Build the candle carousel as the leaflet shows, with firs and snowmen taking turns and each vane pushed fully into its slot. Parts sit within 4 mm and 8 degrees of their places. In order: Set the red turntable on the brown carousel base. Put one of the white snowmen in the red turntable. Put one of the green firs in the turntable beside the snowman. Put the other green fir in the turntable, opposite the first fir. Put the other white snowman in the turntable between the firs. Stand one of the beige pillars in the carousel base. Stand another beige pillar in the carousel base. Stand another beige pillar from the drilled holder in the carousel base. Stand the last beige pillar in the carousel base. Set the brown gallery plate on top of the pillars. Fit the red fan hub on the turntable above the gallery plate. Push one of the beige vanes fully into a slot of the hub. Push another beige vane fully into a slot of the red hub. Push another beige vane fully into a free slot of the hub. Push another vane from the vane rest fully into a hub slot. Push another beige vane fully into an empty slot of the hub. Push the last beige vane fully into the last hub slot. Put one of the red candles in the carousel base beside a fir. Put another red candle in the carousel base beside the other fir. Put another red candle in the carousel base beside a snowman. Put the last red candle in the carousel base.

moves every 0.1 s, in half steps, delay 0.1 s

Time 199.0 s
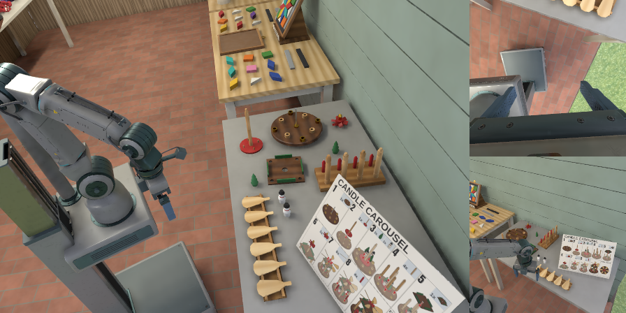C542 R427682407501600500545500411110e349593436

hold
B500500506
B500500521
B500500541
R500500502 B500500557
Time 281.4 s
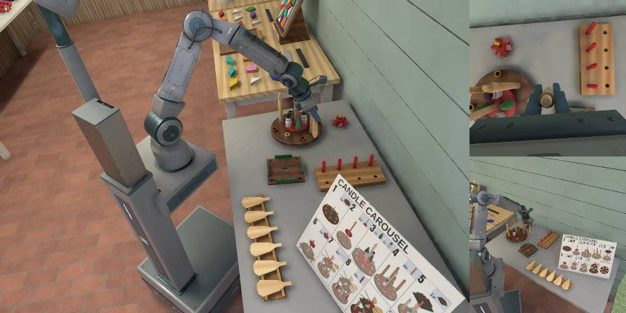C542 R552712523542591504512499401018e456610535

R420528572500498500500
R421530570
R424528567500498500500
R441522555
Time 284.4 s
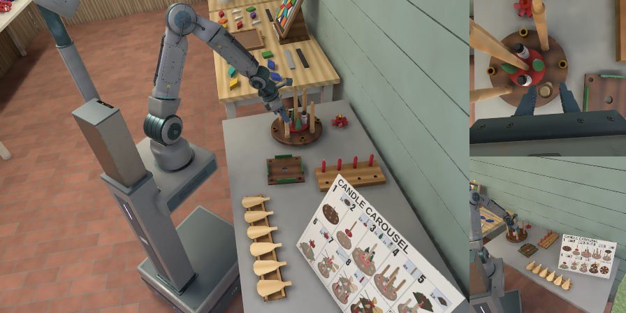C542 R525723544540592504513499401038e441605541

R468538425497512536500
R485546406498514539500
R498546401498514539500
R502538416499512532500
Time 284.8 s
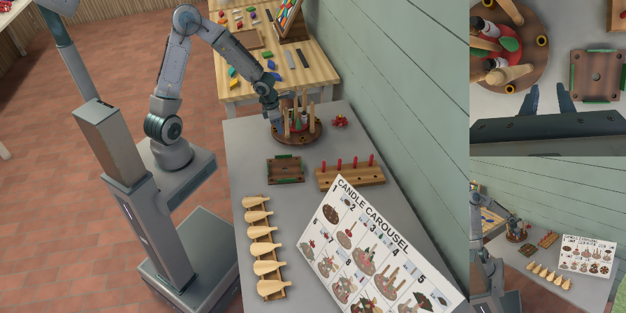C542 R518730530518598501505500400030e447609543

R504526441499508522500
R501512468500504511500
hold
hold
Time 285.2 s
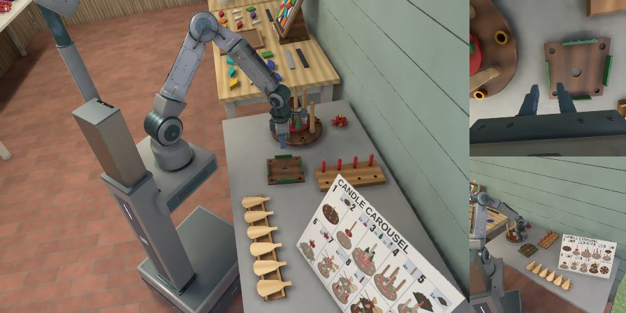C542 R518736516501600500499500400030e460615542

hold
R501522503
R501546503
R501562503
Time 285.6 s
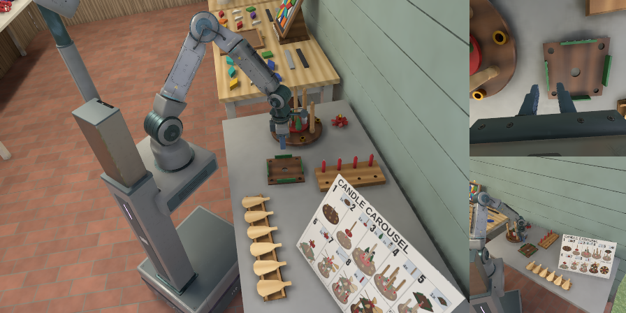C542 R518737517501600500499500400030e461616542

R500560500
R497554501
R500546500
R500528500
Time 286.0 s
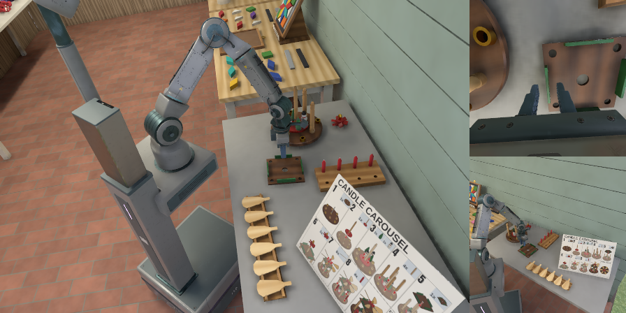C542 R518749517501600499499499400030e468622542

hold
hold
hold
R500500500500500500470
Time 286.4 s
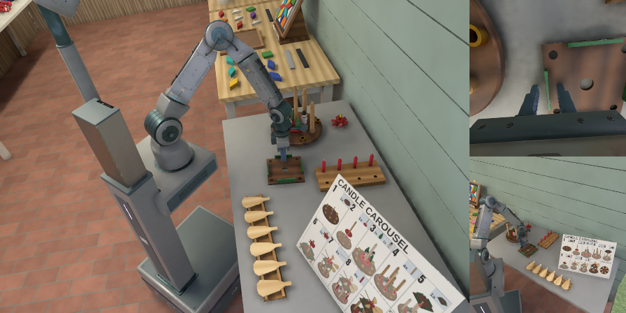C542 R518753517501600499499499400030e470624542

hold
hold
hold
R500496500
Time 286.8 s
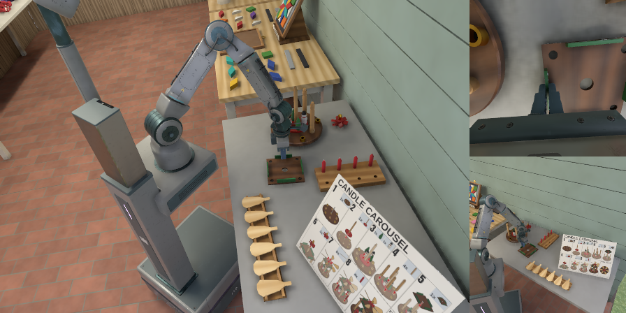C542 R518753517501600499499499400004e470624542

R500480500
R501458503e474482510
R509432510500498500500
R519412521500496500500
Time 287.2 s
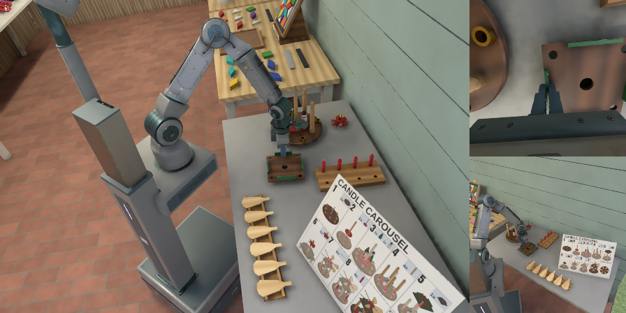C542 R518747517501600500499500400004e468622542

R528404532500494500500
R531406540500494500500
R534410548497492501500
R535412550498492499500
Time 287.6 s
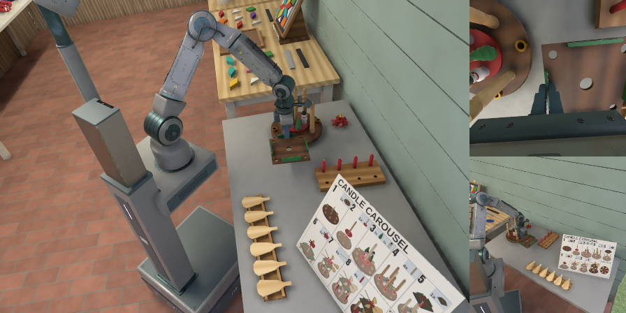C542 R524728524501600500503500400004e458615544

R533414554500492500500e475492513
R533416554500492500500
R533418558500492500500
R533418558500492500500
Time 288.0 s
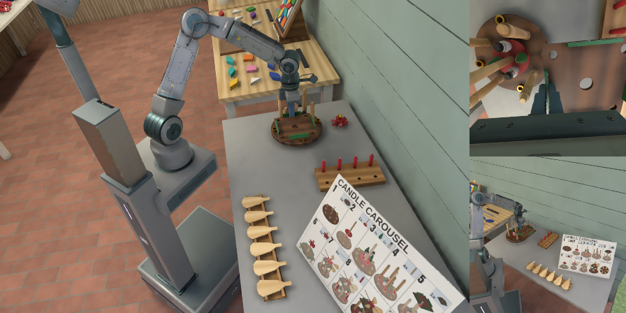C542 R531710535501600499509499400004e452613546

R531418558500492500500
R530424555500492500500
R524440545
R516460529500498500500
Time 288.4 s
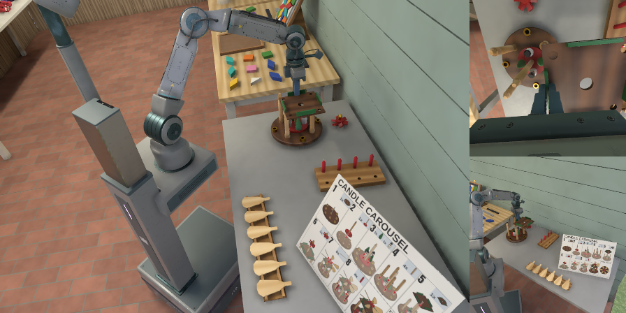C542 R537694547501600500514499401004e451613547

R509480515500498500500
hold
hold
hold
R496498520
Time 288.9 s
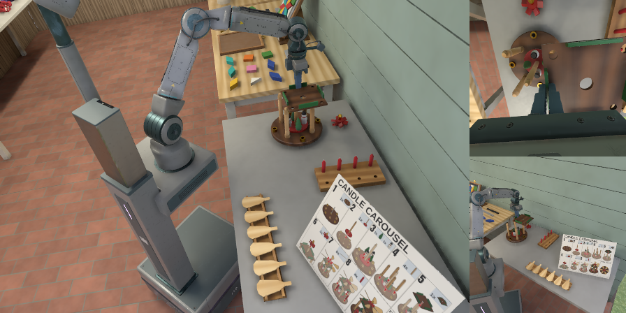C542 R539690550501600500515500401004e452614548

R494498543
R489500574
R487500593e489518539
R485500598
